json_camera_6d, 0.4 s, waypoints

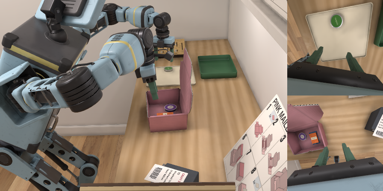R 40 -10 1132, 25 85 46, 1 48 -88, 44. L 110 -197 1688, 8 88 47, 90 14 -41, 75. Base. Camera 764, -8 -87 -48
{"right": {"position": [0.040, -0.010, 1.132], "rotation": [0.967, -0.229, -0.111, 0.012, 0.477, -0.879], "gripper": 0.044}, "left": {"position": [0.110, -0.197, 1.688], "rotation": [0.425, -0.458, 0.781, 0.902, 0.139, -0.409], "gripper": 0.075}, "base": [0.000, 0.000, 0.000]}

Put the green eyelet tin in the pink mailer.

{"right": {"position": [0.040, -0.010, 1.133], "rotation": [0.967, -0.229, -0.110, 0.012, 0.476, -0.879], "gripper": 0.044}, "left": {"position": [0.132, -0.219, 1.769], "rotation": [0.171, -0.485, 0.858, 0.982, 0.014, -0.188], "gripper": 0.075}, "base": [0.000, 0.000, 0.000]}
